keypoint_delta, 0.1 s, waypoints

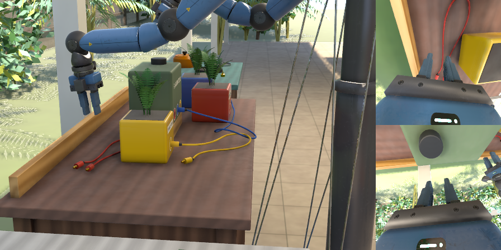R -142 184 1984, -55 84 -4, 3 -3 -100, 30. L -316 400 1672, 14 99 5, 93 -11 -34, 30. Base. Camera 1361, 0 26 97, 100 1 0

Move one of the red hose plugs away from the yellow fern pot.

R500501502500500500500501500 L500500502500500500500501499 B469521527
